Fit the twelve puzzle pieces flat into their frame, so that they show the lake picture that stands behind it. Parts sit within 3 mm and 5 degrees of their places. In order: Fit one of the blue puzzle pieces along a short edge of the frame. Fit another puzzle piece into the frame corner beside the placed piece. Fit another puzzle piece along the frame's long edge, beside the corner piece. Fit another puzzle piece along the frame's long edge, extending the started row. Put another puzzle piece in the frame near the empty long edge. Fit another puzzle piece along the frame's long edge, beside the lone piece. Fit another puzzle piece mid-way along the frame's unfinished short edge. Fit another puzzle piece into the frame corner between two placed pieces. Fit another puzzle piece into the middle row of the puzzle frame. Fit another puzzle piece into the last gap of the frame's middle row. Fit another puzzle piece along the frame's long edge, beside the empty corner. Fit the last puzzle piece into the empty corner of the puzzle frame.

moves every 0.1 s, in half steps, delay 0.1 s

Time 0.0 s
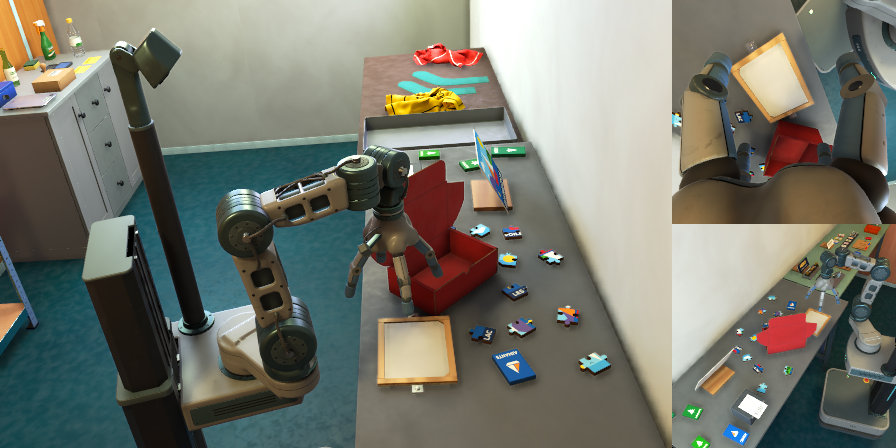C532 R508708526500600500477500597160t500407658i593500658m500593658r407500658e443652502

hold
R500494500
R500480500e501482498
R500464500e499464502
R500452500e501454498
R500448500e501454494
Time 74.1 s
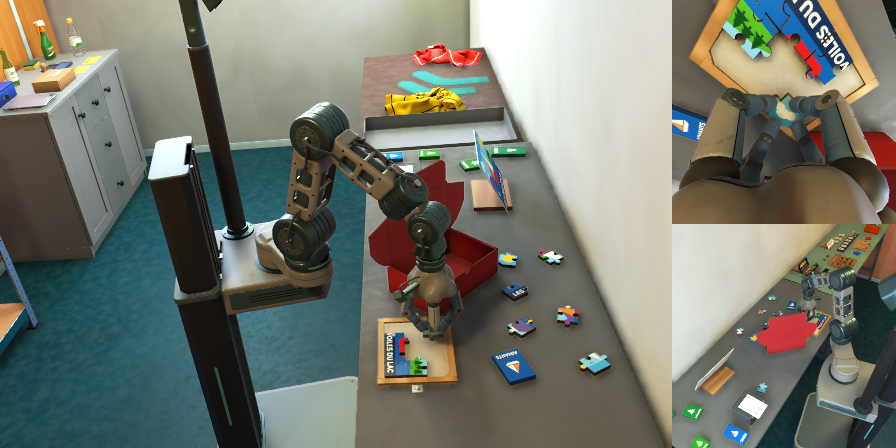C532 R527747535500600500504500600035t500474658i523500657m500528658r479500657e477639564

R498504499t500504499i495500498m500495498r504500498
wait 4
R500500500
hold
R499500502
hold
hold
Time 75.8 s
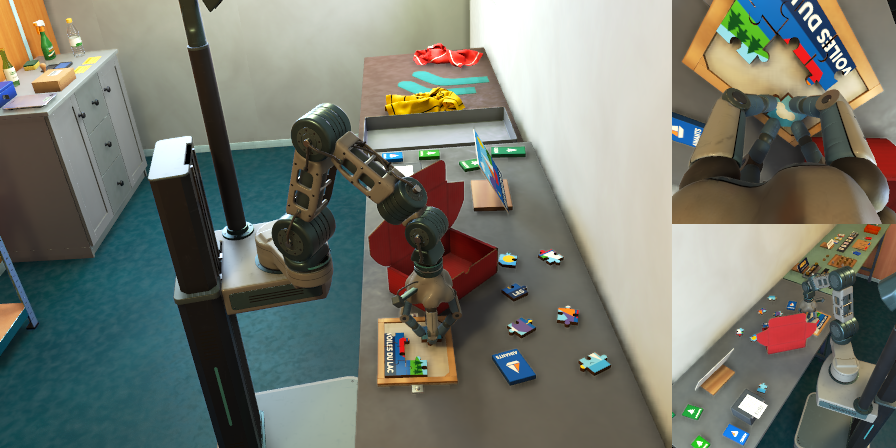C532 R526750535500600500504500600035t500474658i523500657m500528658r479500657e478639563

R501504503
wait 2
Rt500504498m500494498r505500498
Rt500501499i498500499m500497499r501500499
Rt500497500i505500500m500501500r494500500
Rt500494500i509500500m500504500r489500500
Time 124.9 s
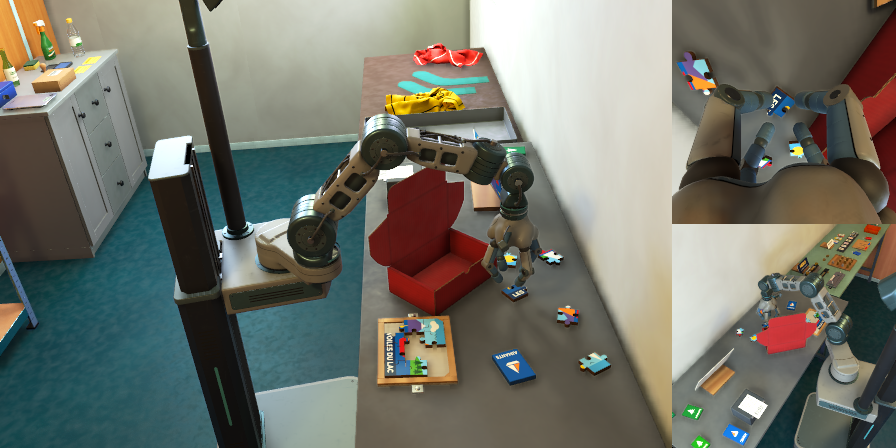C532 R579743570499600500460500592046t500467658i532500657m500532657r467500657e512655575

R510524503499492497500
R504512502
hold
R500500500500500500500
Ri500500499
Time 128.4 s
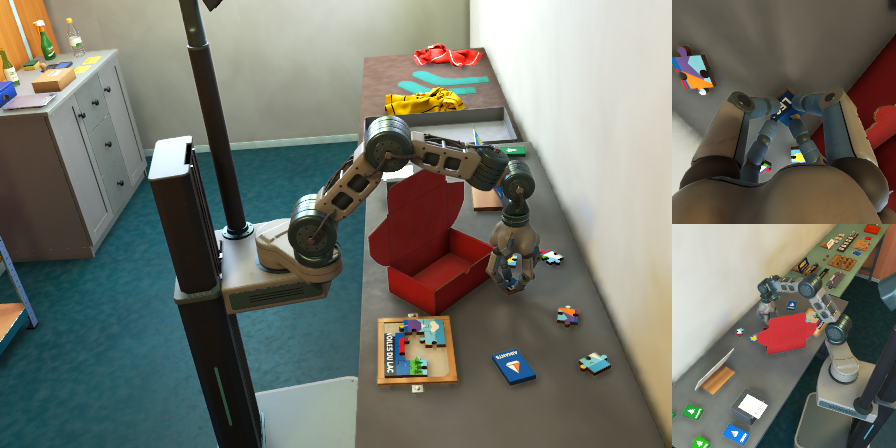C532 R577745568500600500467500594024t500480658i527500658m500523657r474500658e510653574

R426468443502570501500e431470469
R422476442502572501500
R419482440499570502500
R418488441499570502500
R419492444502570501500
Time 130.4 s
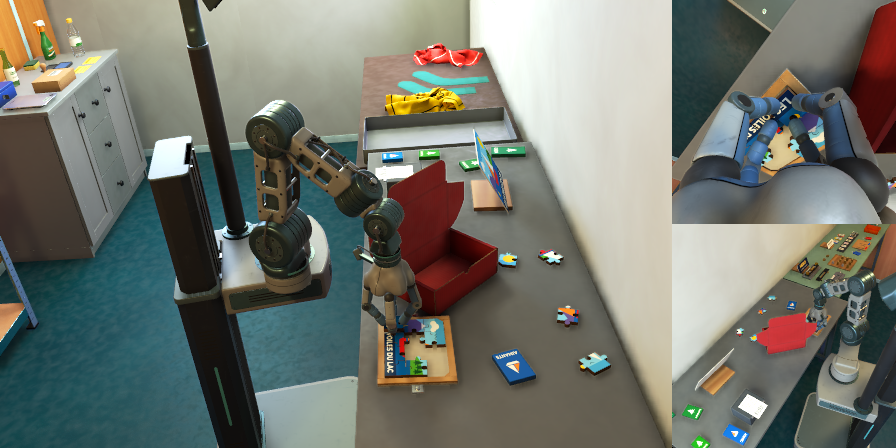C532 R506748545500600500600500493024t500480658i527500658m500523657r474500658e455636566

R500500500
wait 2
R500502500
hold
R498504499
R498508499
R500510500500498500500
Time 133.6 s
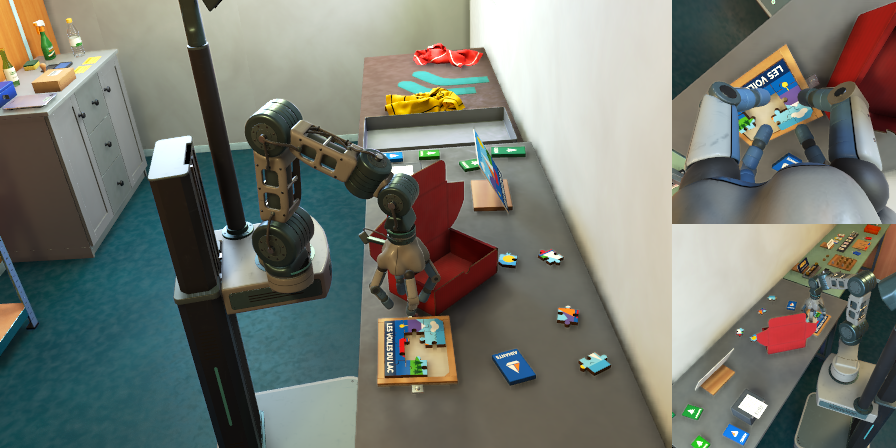C532 R516731543500600500598500522056t500462657i538500657m500537657r462500657e455636567

R566416489500448500500
R558430492500454500500
R546446494500464500500
R534460495500474500500
R519478499500486500500
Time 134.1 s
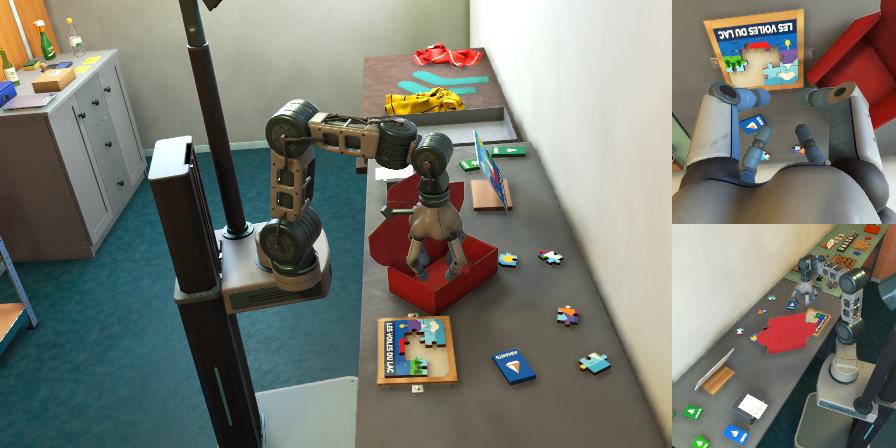C532 R532710540500600500579500562056t500462657i538500657m500537657r462500657e465637566

hold
hold
hold
B498500499
B490500494
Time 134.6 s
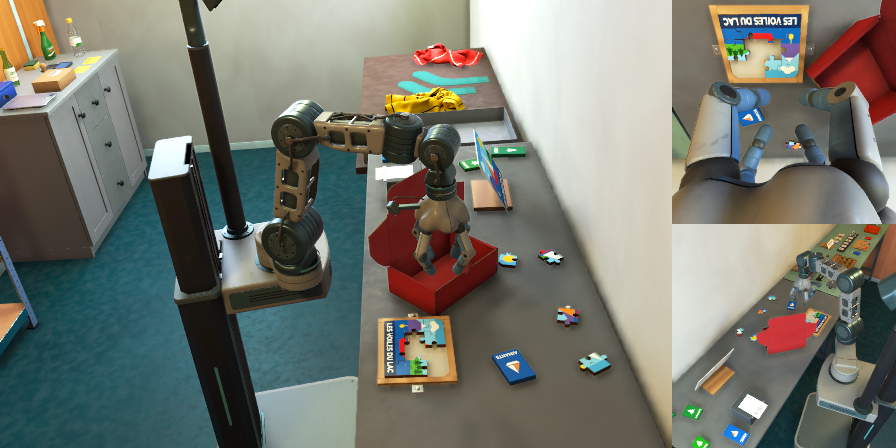C532 R535708540500600500575500566056t500462657i538500657m500537657r462500657e467637566

B480500487
R495498497 B469501479
B460501473
B452501470
B446502467
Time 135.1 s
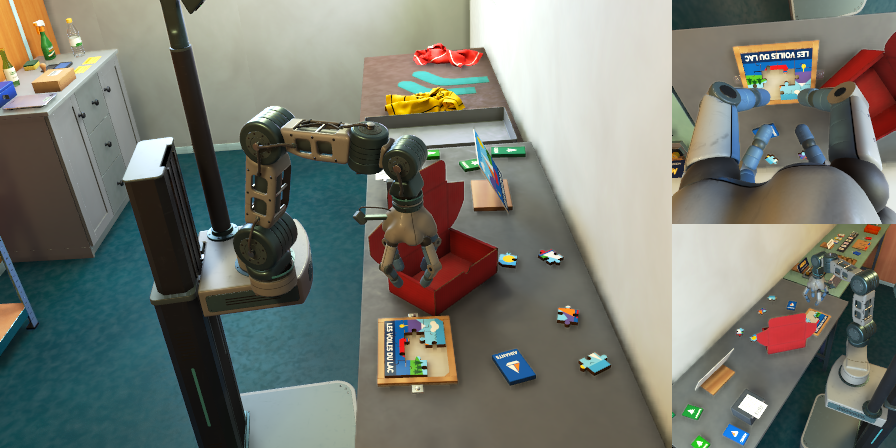C532 R510708529500600500580500560056t500462657i538500657m500537657r462500657e445637560

B441502462
B437502461
R498500499 B435502460
B435503459
B437503460
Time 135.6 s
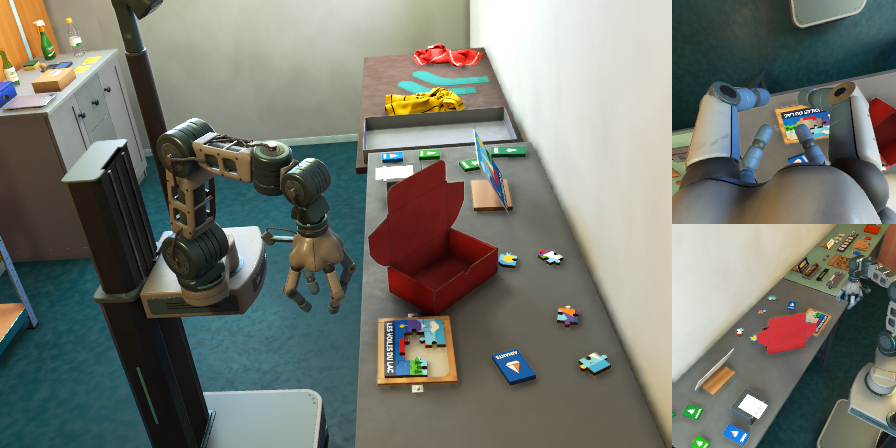C532 R461708514500600500588500547056t500462657i538500657m500537657r462500657e402637555

B441502464
B446502468
R504500502 B452502471
B460501476
B470501482
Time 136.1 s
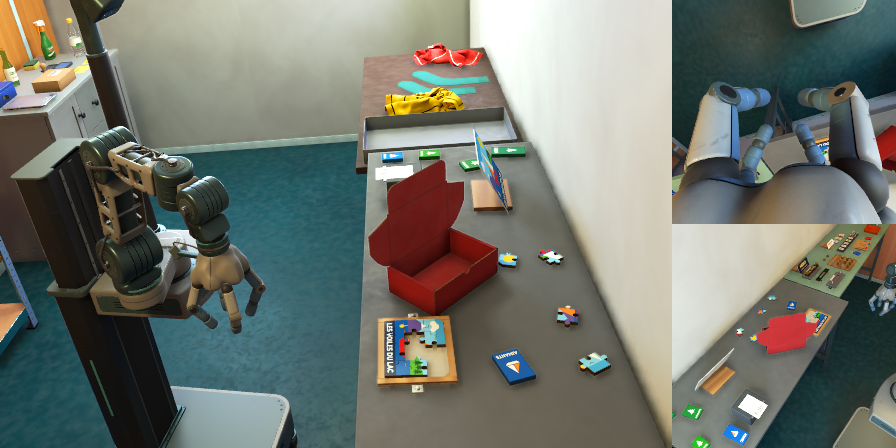C532 R423708509501600500593499536056t500462657i538500657m500537657r462500657e372637556

B480501487
R504500500 B490501494
B498500497
B505500490
B511500477
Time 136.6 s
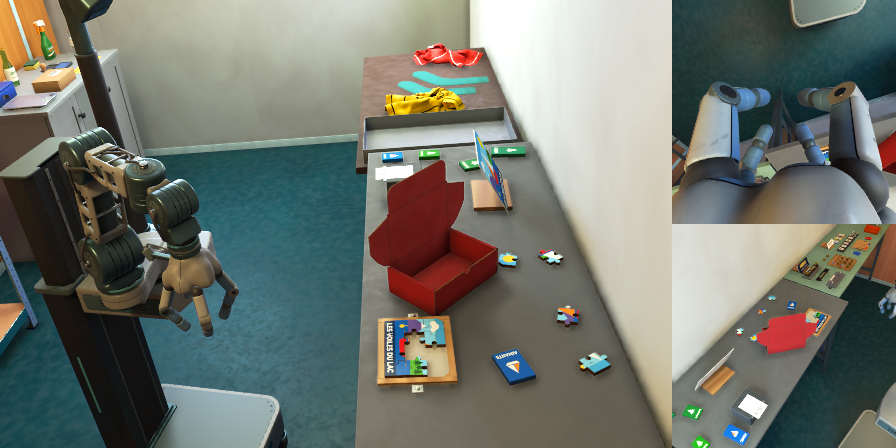C532 R413707508500600500594499533056t500462657i538500657m500537657r462500657e360637557

B516500465
R498502499 B521500455
B525499447
B529499438
R499500497 B532498432
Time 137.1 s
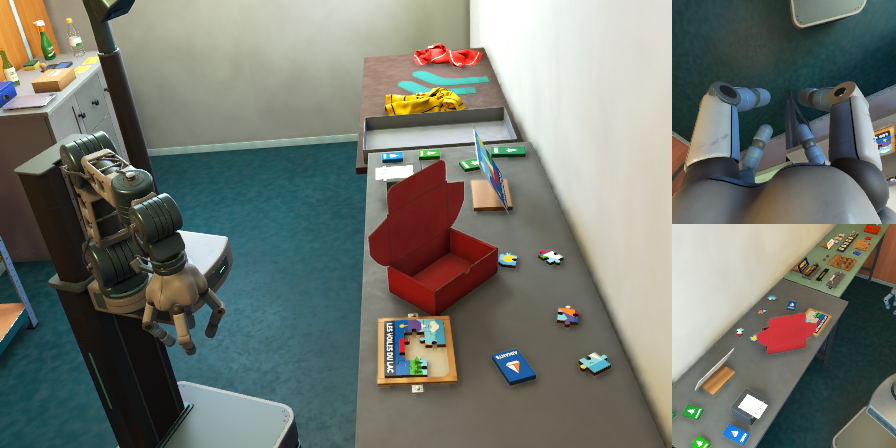C532 R405708492500600500599500516056t500462657i538500657m500537657r462500657e362637550

B534498427
B536497424
B538497421
B539497420
B538497422
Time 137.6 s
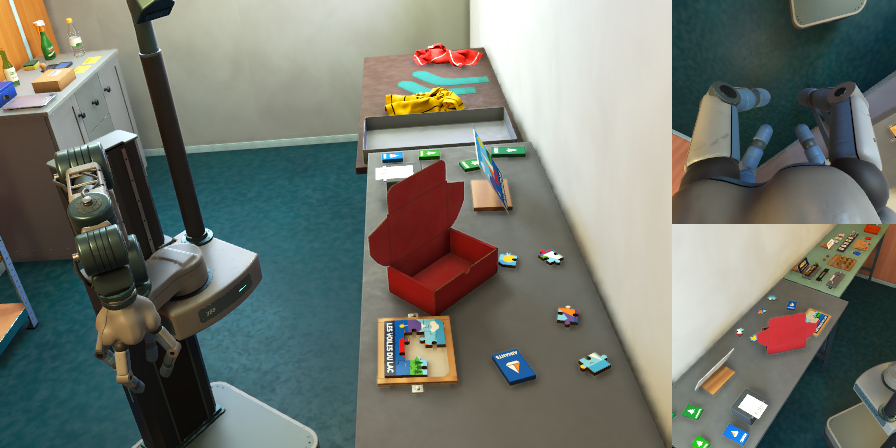C532 R387708470500600500599500487056t500462657i538500657m500537657r462500657e362637538

B537497423
B536497427
B534497432
B531497439
B527498447
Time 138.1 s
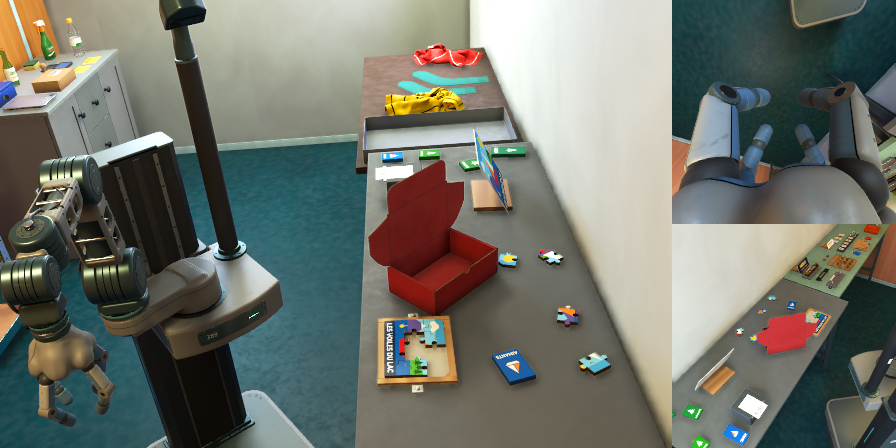C532 R364708455500600500592500460056t500462657i538500657m500537657r462500657e359637527

B523498456
R502498501 B519498464
B514499473
B508499485
R502500501 B504499494
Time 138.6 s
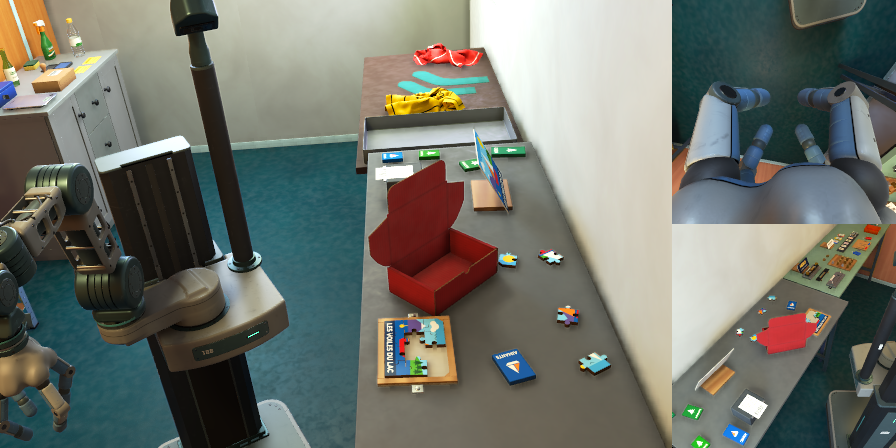C532 R353708450501600500586500449056t500462657i538500657m500537657r462500657e357637522

R502500501 B502499502
B503499510
B506499520
B509499529
R503500499 B512499538
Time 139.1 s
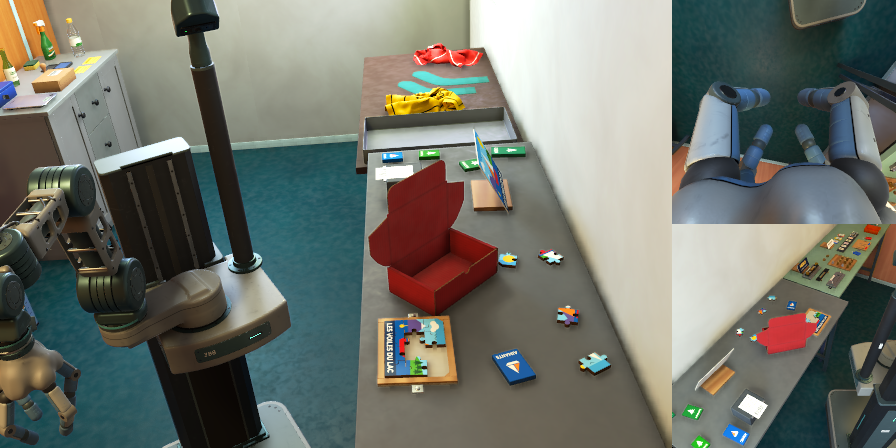C532 R358707447501600500588499452056t500462657i538500657m500537657r462500657e359637520

R503500499499498502500 B514500546
R503500499 B516500554
B518500560
B521501566
R503500499 B522501574
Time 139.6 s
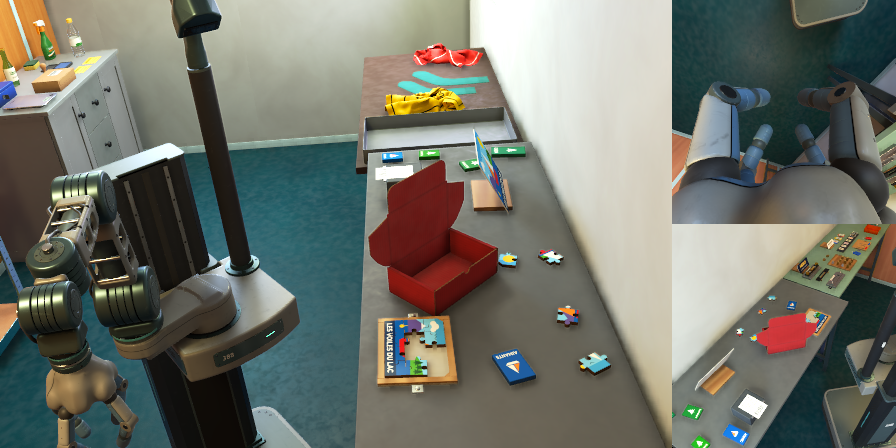C532 R386707437500600500595500469056t500462657i538500657m500537657r462500657e373637509

B523501579
B525502582
B526502585
B526502586
B526502586
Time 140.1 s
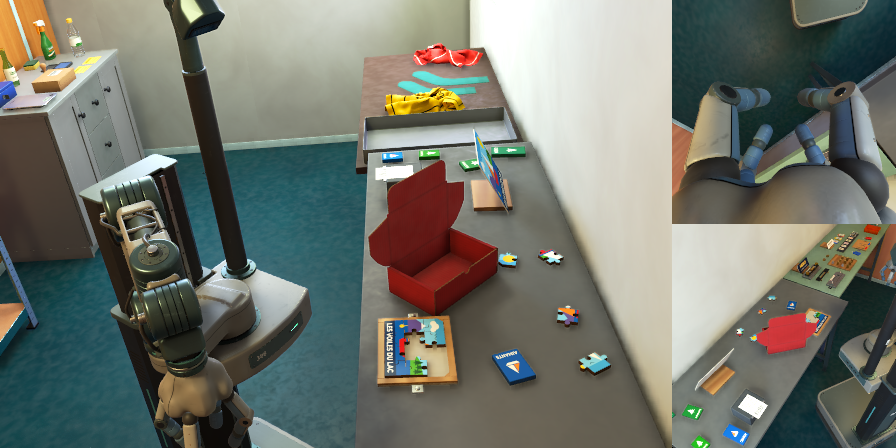C532 R434708431500600500600500498056t500462657i538500657m500537657r462500657e399637497

B527502587
B527503586
B526503583
B524502578
B523502572
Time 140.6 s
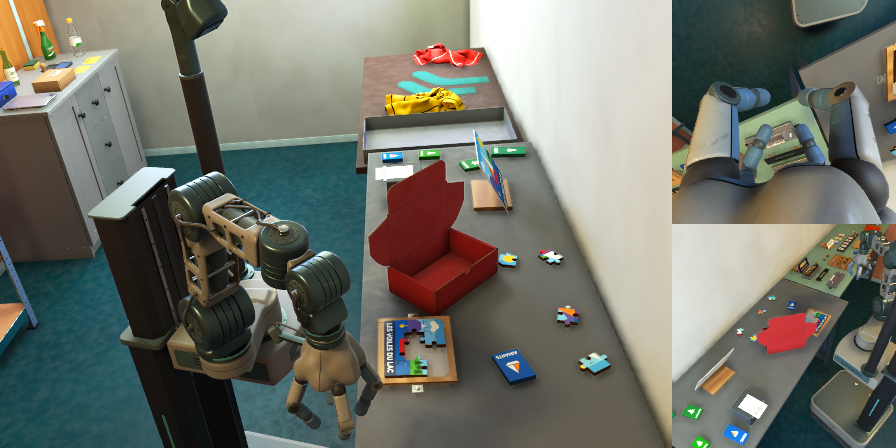C532 R488708443500600500595500531056t500462657i538500657m500537657r462500657e436637494

B522502569
B520502564
B518502556
B516502548
R498500499 B514502540
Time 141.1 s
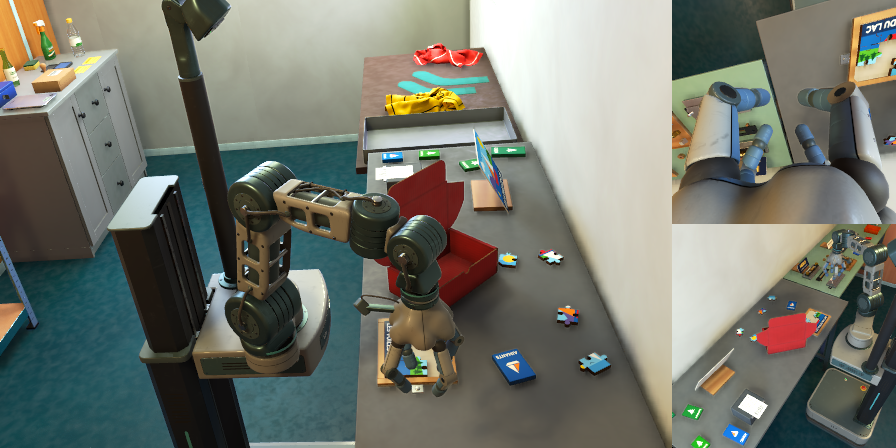C532 R518707460500600500586500551056t500462657i538500657m500537657r462500657e455637497

B511501533
B509501524
B506501517
R499500497 B503501509
hold
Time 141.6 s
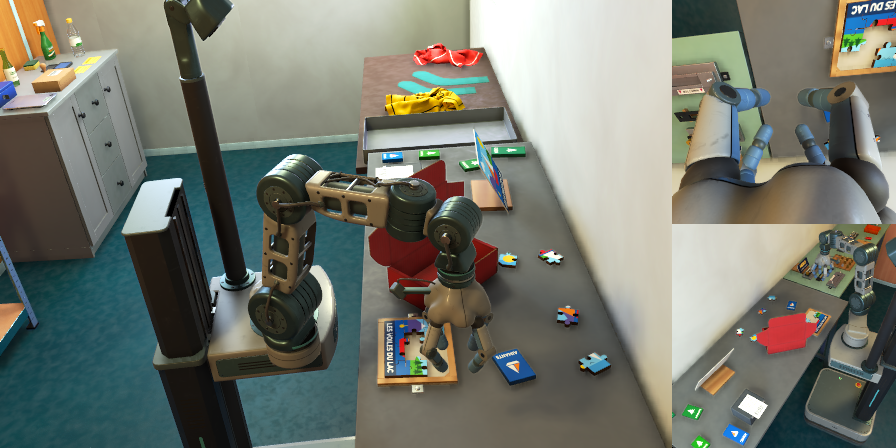C532 R532708470500600500580500560056t500462657i538500657m500537657r462500657e467637502

hold
hold
hold
R516508517500496500500 B500500500
R533516535500492500500
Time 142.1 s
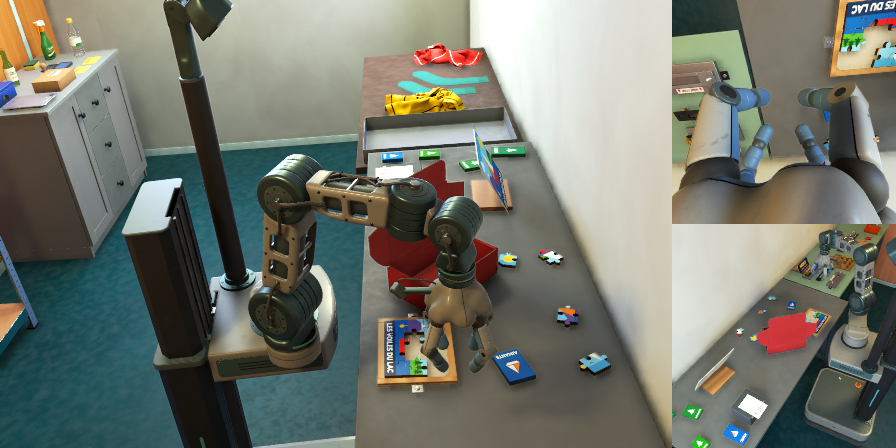C532 R532708470500600500580500560056t500462657i538500657m500537657r462500657e467637501

R558528562500486500500
R574538579500482500500
R585544592500480500500
R589546598500478500500
R591546599500478500500
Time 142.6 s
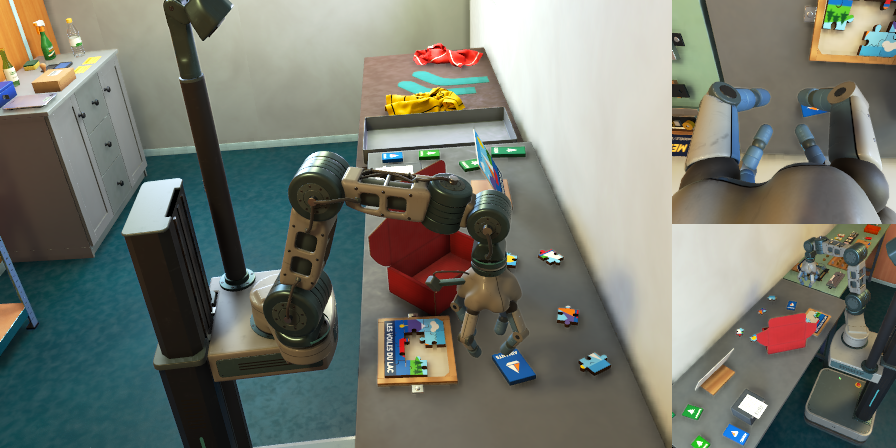C532 R550717489500600500570500571056t500462657i538500657m500537657r462500657e479638505

R592544597501478498500
R592546597501478498500
R590546596501478498500
R590548596501478498500
R590548596501478498500
